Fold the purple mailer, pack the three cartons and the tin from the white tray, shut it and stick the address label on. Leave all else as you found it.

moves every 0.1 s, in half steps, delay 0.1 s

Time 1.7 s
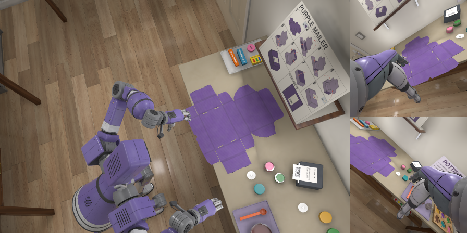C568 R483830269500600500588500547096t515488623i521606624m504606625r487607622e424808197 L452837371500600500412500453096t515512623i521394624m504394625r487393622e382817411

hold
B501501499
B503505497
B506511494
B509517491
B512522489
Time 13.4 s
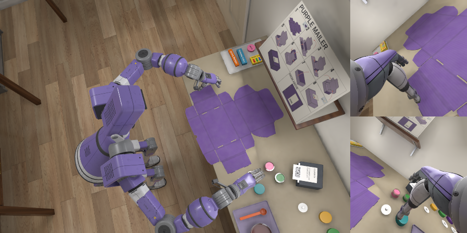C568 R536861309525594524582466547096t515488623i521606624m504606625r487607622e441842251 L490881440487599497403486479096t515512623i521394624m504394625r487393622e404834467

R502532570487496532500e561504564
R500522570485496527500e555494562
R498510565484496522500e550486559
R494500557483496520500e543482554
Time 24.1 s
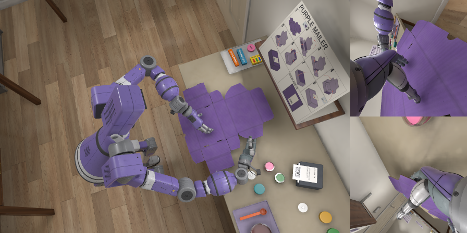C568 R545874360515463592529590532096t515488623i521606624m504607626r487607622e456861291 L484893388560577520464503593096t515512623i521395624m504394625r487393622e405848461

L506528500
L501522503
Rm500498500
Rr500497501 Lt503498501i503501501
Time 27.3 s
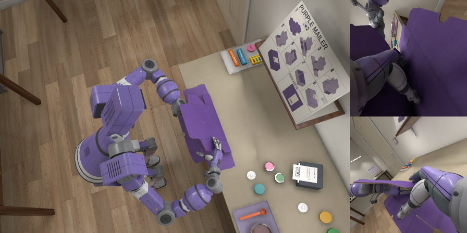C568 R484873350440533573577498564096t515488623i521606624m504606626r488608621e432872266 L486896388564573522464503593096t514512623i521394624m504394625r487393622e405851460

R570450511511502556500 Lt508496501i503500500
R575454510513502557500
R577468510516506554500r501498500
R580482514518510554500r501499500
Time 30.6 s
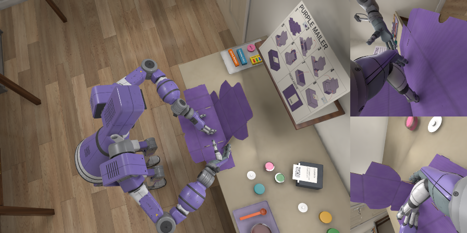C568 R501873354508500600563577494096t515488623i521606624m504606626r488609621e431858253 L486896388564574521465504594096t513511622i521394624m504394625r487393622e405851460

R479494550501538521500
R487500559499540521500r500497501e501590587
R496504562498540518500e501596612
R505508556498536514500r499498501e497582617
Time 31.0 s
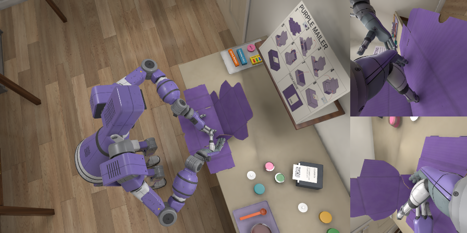C568 R499873366536504593547585478096t515488623i521606624m504606625r488606622e431875269 L486896388564574521465504594096t513511622i521394624m504394625r487393622e405851460

R511512550499528510500e494562608
R515516543497522508500r500501500e491546596
R517518539497518508500e490536589
R517516533498514506500r500501499e488528576
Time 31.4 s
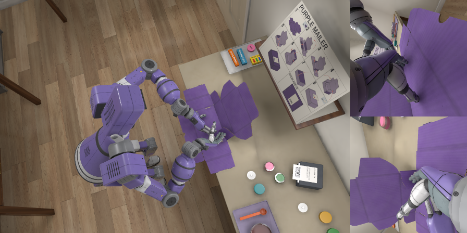C568 R502875374552508585537587469096t515488623i521606624m504606626r488606622e430886290 L486896388564574521465504593096t513511622i521394624m504394625r487393622e405851460

R510512520499508504500e491516547
R504504508m500501499
Li503505502
R500498494
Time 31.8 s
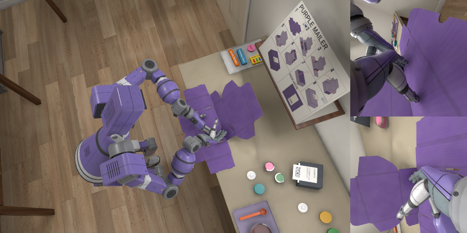C568 R504876377555509583535588467096t515488623i521606624m504606625r487607621e429888296 L486896388564574521465504593096t513511622i521394624m504394625r487393622e405851460

R490486465501494503500e482506484
R485476438503486505500e477506467
R498476430503468509500e501484439
R518478432504454514500m500500501
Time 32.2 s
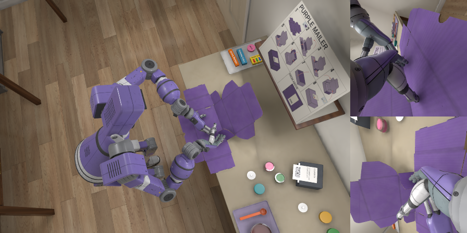C568 R501872366544510589535590473096t515488623i521606624m504607625r487607621e426887289 L486896388564574521465504593096t513511622i521394624m504394625r487393622e405851460

R528476433506450515500
R526476441506454513500
R514484465504472508500 Li503504502
hold
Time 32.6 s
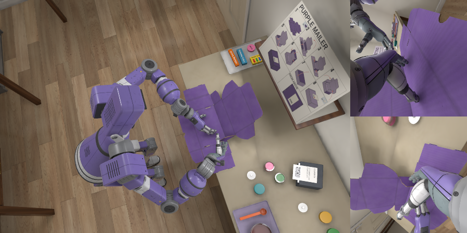C568 R504868355514509599533594487096t515488623i521606624m504607626r487607621e434878277 L486896388564574521465504593096t513511622i521395624m504394625r487393622e405851460

R502500501499498502500
Li503503501
R502502501500500500500
R500502500
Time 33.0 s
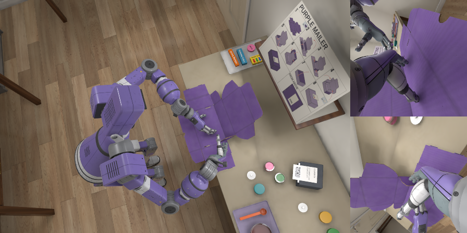C568 R504868355513509599533594487096t515488623i521606624m504607626r487607621e434878277 L486896388564574521465504593096t513511622i521395625m504394625r487393622e405851460

L501514504t507498501 B499500500
L504514506i503502501 B497499500
L510514508t507497501 B494499500
L514514509 B492499500
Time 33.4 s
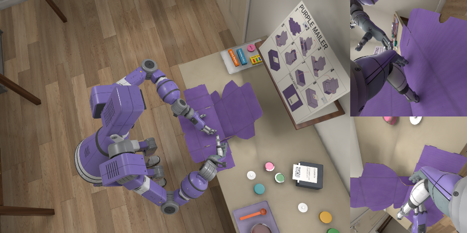C568 R503868354513509599533594487096t515488623i521606624m504607626r487607621e433878276 L486896388564574521465504594096t513511622i521395625m504394625r487393622e404850460

L517514512i503501501 B490499500
L522514511 B489499500
L523514512 B487499500
L525514514 B486499500
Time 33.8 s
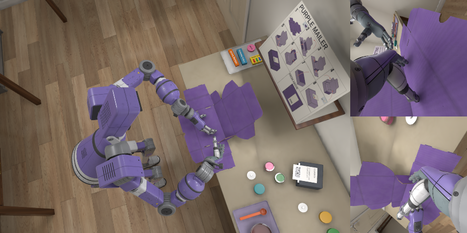C568 R498868352513509599533594487096t515488623i521606624m504607626r487607621e428878275 L486896388564574521465504593096t513511622i521395624m504394625r487393622e402849457

L527514515 B485499500
L527514515 B485499500
L527514515 B485498500
L527514515i502501501 B486498500
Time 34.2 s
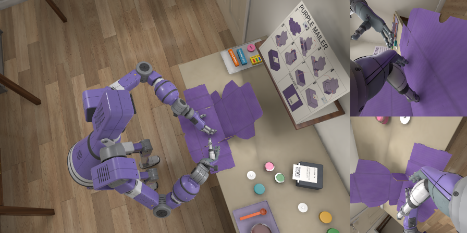C568 R492868350513509599533594487096t515488623i521606624m504607626r487607621e422878272 L486896388564574521465504594096t513510622i521395624m504394625r487393622e398847454

L525514514 B486499500
L523514514 B487499500
L521514513i502501501 B488499500
L518514510 B490499500
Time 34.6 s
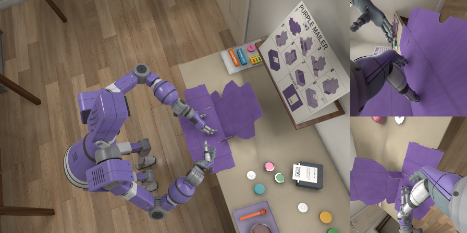C568 R487868348513509599533594487096t515488623i521606624m504607626r487607621e417878270 L486896388564574521465504593096t514510622i521394624m504394625r487393622e395845450

L512514508 B492499500
L508514507 B494499500
L504514506
hold
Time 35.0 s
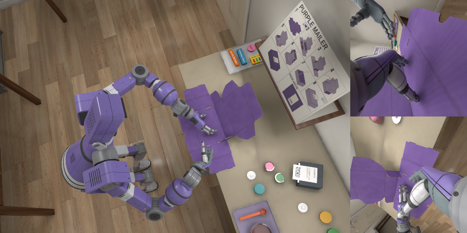C568 R484868346513509599533594488096t515488623i521606624m504607626r487607621e414878269 L486896388564574521465504593096t513510622i521395624m504394625r487393622e394844448

hold
L502502501500500500500
R491502495504502501500 L504502501499500502500t506498501
R456510479520510511500 L504504501496500513500t504498500i500501500
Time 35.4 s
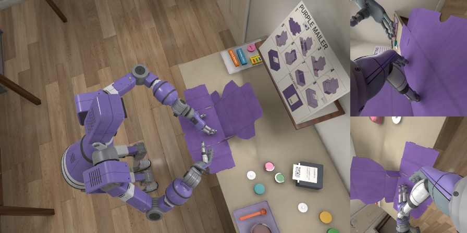C568 R484868346513508599532594488096t515488623i521606624m504607626r487607621e413879268 L487895388564574521465504594096t516510622i523396625m504394625r487393622e395843448

R421516464536518518500 L503506503492500523500i499499500
R405520456543520523500 L503506503489500526500
R404524458543520523500 L503508503489500528500
R409534468540518519500 L505508504489500528500i500499500
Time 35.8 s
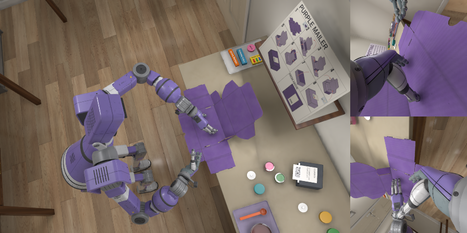C568 R465871338528482594518597513096t515488623i521606624m504607626r487607621e385888264 L487895388550585517464502593096t515510622i521395624m504394625r487393622e400835446

R415548483534516518500 L505508504489502528500
R439564514520510511500e386514540 L503510503489502528500i500499500
R460578539509504505500e427512550 L506512502489502528500
R476578555 L504512501489500528500
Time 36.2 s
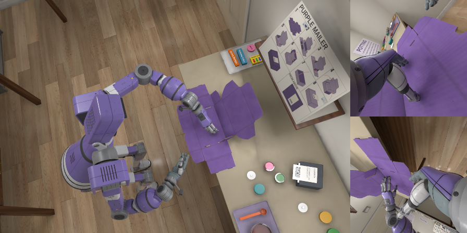C568 R451884340538469587512595528096t515488623i521606624m504607626r487607621e359892272 L488896388531594511465501593096t516509622i521394624m504394625r487393622e404834442

R489564559 L503514503487500527500
R505536563e515510518 L503514503487502527500
R519510563e538510513 L503516503489502528500
R525500559e539514528 L504518501489502526500
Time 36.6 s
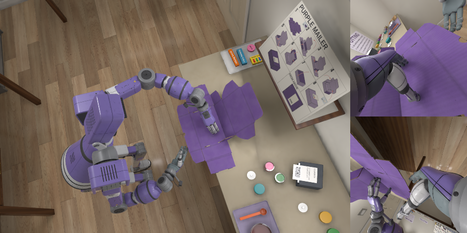C568 R452892353538469587512595529096t515488623i521606624m504607626r487607621e361894278 L489896389512599503465501594096t517509622i521394624m504393625r487393622e409836434

R522498554e538512525 L502518501490500524500
R515498532e527506509 L498518499494500517500
hold
hold
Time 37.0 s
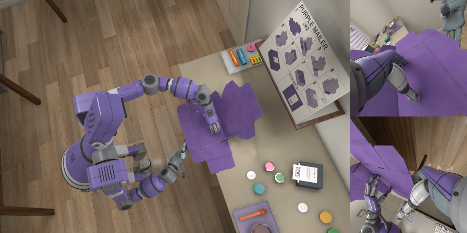C568 R455891360538469587512595529096t515488623i521606624m504607626r487607621e366896281 L489896389501600498465502594096t517509622i521394624m504394625r487393622e413836428

hold
Lt501499501
hold
R500502500
Lt501498500m501499501
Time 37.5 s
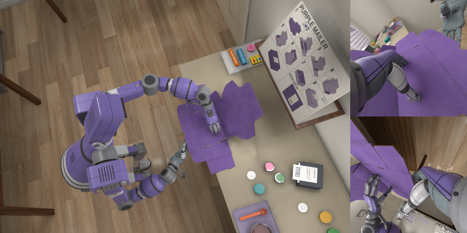C568 R455892360538469587512595528096t515488623i521606624m504607626r487607621e366895281 L489896388501600498465502594096t517510623i521394624m504394625r487393622e413836428

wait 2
Lm501499501
hold
R500494500 Lt500499500
R500472500497502495500
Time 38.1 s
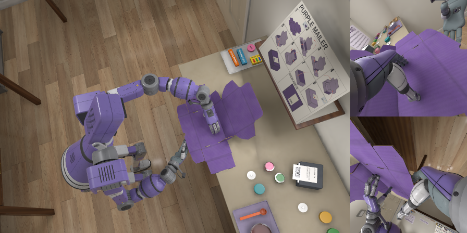C568 R455892360538469587512595528096t515488623i521606624m504607626r487607621e366895281 L489896389502600498465502593096t517509622i521394624m504394625r487393622e412836428

R499450502494504492500
R502440507489504490500
R508436515483504488500
R518440521475504492500i501495502
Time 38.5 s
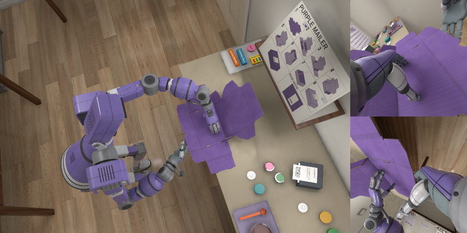C568 R455881361538473588518596521096t515488623i520611622m504608625r487607621e370896284 L489895389502600498464502593096t517510622i521394624m504394625r487393622e413836428

R529444528470504496500m500498500e596502529 Lm501498501
R541454535467504498500i502491504e615492536 Lt500498501
R549464537465504497500i503489505e619484548
R553476538465504497500i503487505e614474544
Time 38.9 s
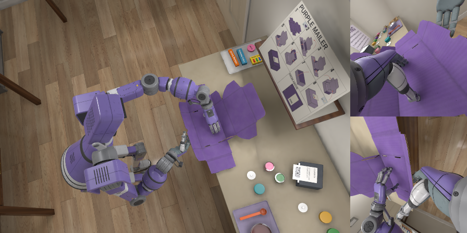C568 R461872367541495591519598497096t515488623i518612621m504606625r487607621e392895291 L489895388502600498464502593096t517510622i521394624m504394626r487393622e413836428

R551486536467504498500i504487505e601468539
R547498530472502497500e573470533 Lm501498500
R543510529476498496500i505496501 Lt499500500
R540516526478496497500i504498501 Lm502499500
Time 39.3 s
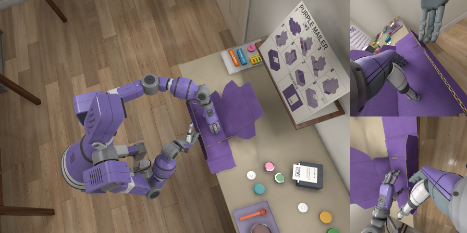C568 R470870373543516589519594473096t515488623i520601626m504606625r487607621e410889299 L489895389502600498464503593096t517509623i521394624m503393626r487393622e412836428

R537514523480498498500i504499500 Lt499499500
R523510514i503502500
Ri502504499 Lm502499500
Ri501507498
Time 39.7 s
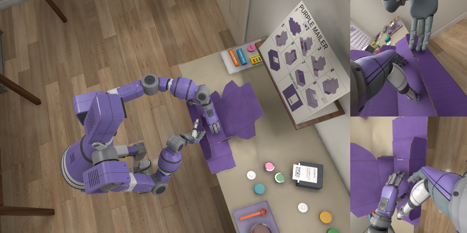C568 R476873377542526587520591463096t515488623i523598627m504606625r487607621e415886302 L489895389501600498464502593096t516509623i521394624m504393625r487393622e413836428

R497502497504500501500i500508497 Lt499499500
R473492480518500502500i500509497 Lm502500500
R447488462533500502500i499510496e434536451
R442502447535500501500e406542442 Lt498499500m501501501
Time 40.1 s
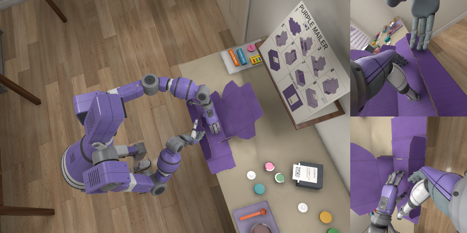C568 R472871374542518589520594472096t515488623i523603625m504606625r487607621e407890297 L489896389501600498464502593096t516509623i521394624m504392625r487393622e413836428

R447520443532498498500i499503499e386538437
R452530440530496497500i499500500 Lm501502501
R456532441526494498500i499497501 Lm501502501
R474520464515496499500i499498501
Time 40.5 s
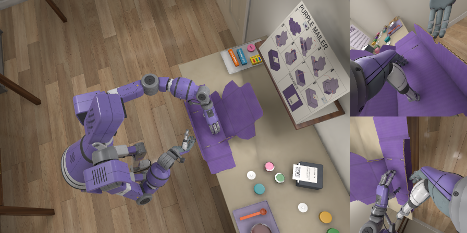C568 R460874362541495591521598495096t515488623i521607623m504606625r487607621e383895283 L489896388501600498464502593096t516509622i521394624m504392625r487393622e413836428

Lm501502501
Lm501503501
hold
hold
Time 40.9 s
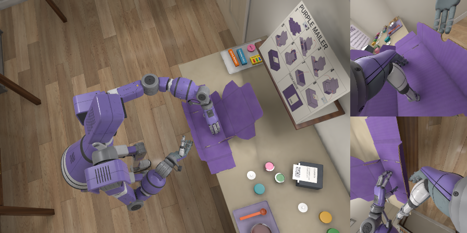C568 R457875359539491591522598500096t515488623i521606624m504606625r487607621e380895281 L489896388501600498464502593096t516509622i521394624m504392625r487393622e413836428

hold
R504504495498500499500
R518508459494496498500 Lm501504502
R533512425492492499500
R541514406490490499500
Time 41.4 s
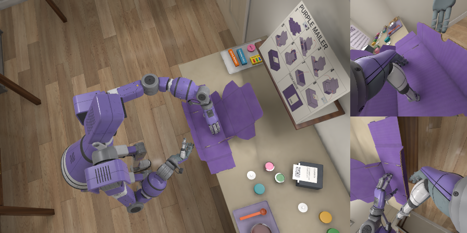C568 R461877350537495593523597497096t515488623i521606624m504606625r487607621e382893274 L489896388501600498464502593096t516509622i521394624m504392625r487393622e413836428

R541512413489490496500
R547502442492488493500 Lm501505501
R554490476494486492500
R558480502495484490500
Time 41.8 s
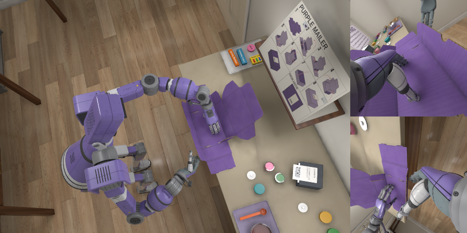C568 R470877337528499596527596493096t515488623i521606624m504606625r487607621e389887264 L489896388501600498464502593096t516509622i521394624m504393625r487393622e412836428

R554476520496482488500
R539480534492472479500i501500500
R523486545489460469500
R512490548490452465500i502499500
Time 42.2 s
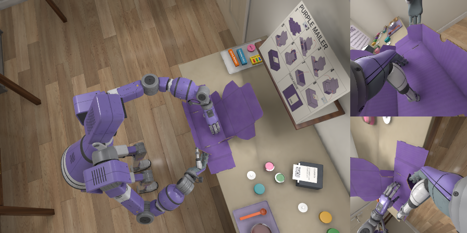C568 R478873344506503600544590495096t515488623i520607624m504606625r487607621e404882266 L489896388501600498464502593096t516509622i521394624m504393625r487393622e413836428

R503496543493452464500 Lm500506502
R495502534498450461500m501500500
R487510525504450463500i499500500
R486514518508448463500m501500500
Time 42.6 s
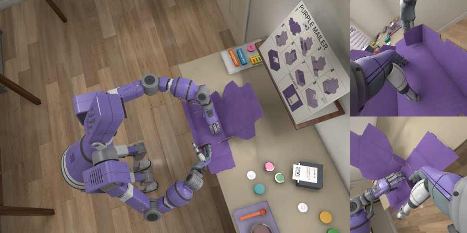C568 R475874351470508595565575514096t515488623i522605624m504606625r487607621e411880269 L489896388502600498465503593096t515510622i521394624m504393625r487393622e412836428

R485516514510448463500
R483520513511448466500
R479522512513448468500
R478526510514448471500
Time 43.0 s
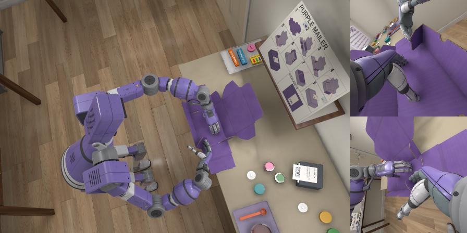C568 R470878353438514578570554546096t515488623i521605624m505606625r487607621e417879274 L489896388502600498465503593096t515510622i521394624m504393625r487393622e412836428

R479526508514452475500 Lm500506501
R486516504509470484500
R495506503504490495500
Lm500506501
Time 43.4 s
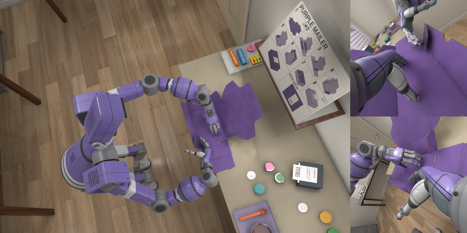C568 R466881354424517563563541565096t515488623i521605624m505606625r487607621e420878279 L489896388501600498465502594096t515510622i521394624m504393625r487393622e413836428

R504500499499504504500
R514490496492524512500r500500501
R524478491484546524500
R528472484485556533500
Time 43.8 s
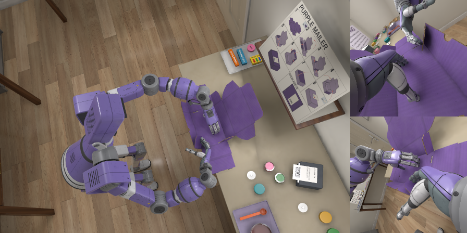C568 R469878353435515574569551551096t515488623i521605624m505606625r488608622e417878275 L489896388501600498465502594096t515510622i521394624m504393625r487393622e413836428

R525476481489556539500 Lm500507502
R523480474492554544500r500499500
R523484470496550545500e475504473
R525486468498550546500
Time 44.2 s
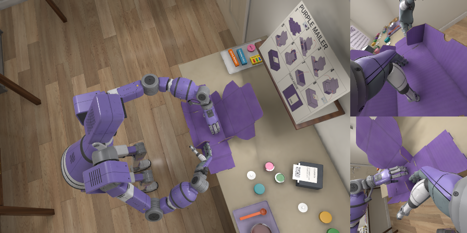C568 R475873348466504594564574520096t515488623i521605624m505606625r488606622e411879267 L489896388501600498465503594096t515510622i521394624m504394625r487393622e413836428

R525488470498548544500
R517494480499530527500
R506498494499510510500
hold
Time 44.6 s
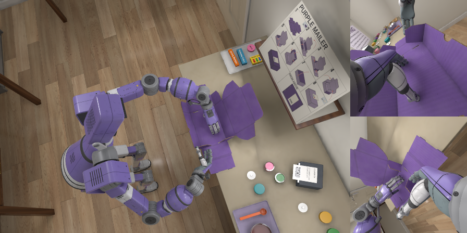C568 R480871344489500599550587506096t515488623i521605624m505606625r488606622e409879264 L489896388501600498465503594096t515510622i521394624m504394625r487393622e413836428

Lt500498501
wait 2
R501502503
hold
Lm501505502
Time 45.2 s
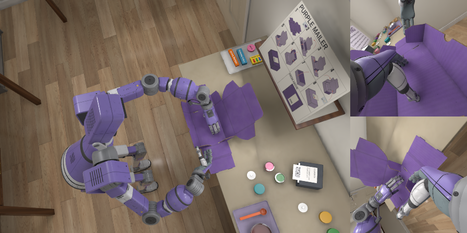C568 R479871344488500599550587506096t515488623i521605624m505606625r488606622e409879264 L489896388502600498465503594096t515510623i521394624m504394625r487393622e413836428

hold
hold
R494506468511518516500 Lt500498500
R484510434522536535500 Lm500505501
R480512420527544540500 Lt500498500
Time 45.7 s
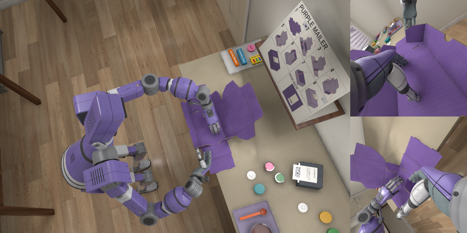C568 R478872337502491600540592507096t515488623i521605624m505606625r488606622e401881261 L489895388502600498465503594096t515510623i521394624m505394626r487393622e412836428

R481512422527544538500
R482516420527544538500
R486524422525540538500e417516496
R497552434518528527500
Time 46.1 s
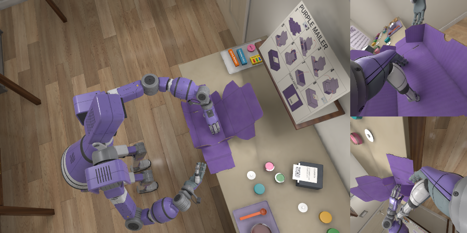C568 R475875319538477590516597518096t515488623i521605624m505606625r488606622e382884257 L489896388502600498465503594096t515510622i521394624m504394625r487393622e413836428

R509576454510516514500
R525570481504506506500 Lm500505501
R539554504
R549526524
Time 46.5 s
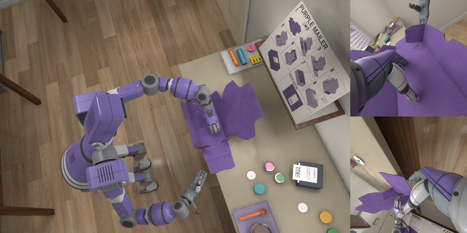C568 R479889314546475585511597522096t515488623i521605624m505606625r488606622e380887261 L489896388502600498465503594096t515510622i521394624m504394625r487393622e413836428

R549502531498498499500
R535472520500490500500
R522450505502484501500 Lt501498501
R516440497503480499500
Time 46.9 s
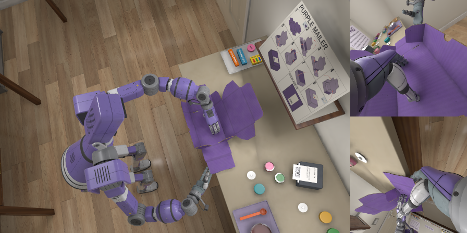C568 R487884318540474588510597523096t515488623i521605624m504607625r488606622e391885262 L489896388501600498465503594096t515510622i521394624m504394625r487393622e413836428

R517438499503478499500
R525440514503470499500m499499500
R532442530503462499500
R537444540500460500500r501499500
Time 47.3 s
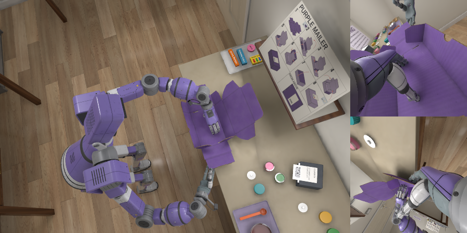C568 R491871321519472594505596527096t515488623i521605624m504607625r487608621e408878261 L489896388502600498465502594096t515510623i521394624m504394625r487393622e413836428

R537448546500460500500 Lm500504502
R532454557498468499500r500498500
R527460566494476500500r500498500
R522468568492484499500m501499501r500499500 Lt501498500
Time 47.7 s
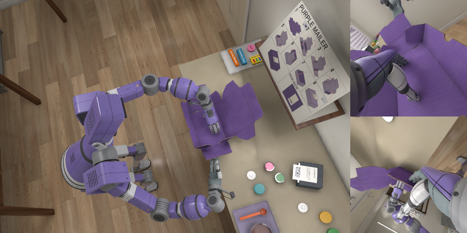C568 R497860332495475597498597525096t515488623i521605624m503607625r488606621e427867270 L489895388502600498465503594096t515510623i521394624m504394626r487393622e413836428

R517474569492488499500r500501500
R507488568492494499500r500501500
R496506564494498498500
R488516563494500498500
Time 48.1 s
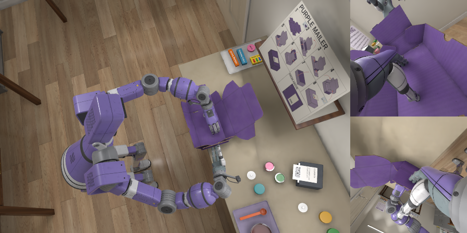C568 R499858347488480597498598519096t515488623i521605624m504606626r488607621e434863279 L489895388502600498465503594096t515510622i521394624m504394626r487393622e412836428

R486520556
R491514535497500501500 Lm499504501
hold
Rm500502499
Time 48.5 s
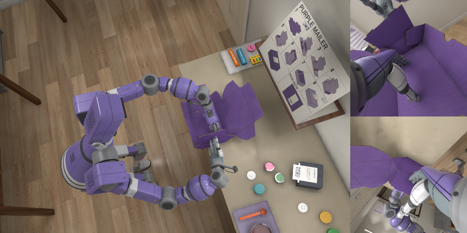C568 R497860354488483598498599517096t515488623i521605624m505604626r488607621e433865282 L489895388502600498465503594096t515510622i521394624m504394625r487393622e413836428

Rm500503499
hold
hold
Rm499503500
Lm500504501
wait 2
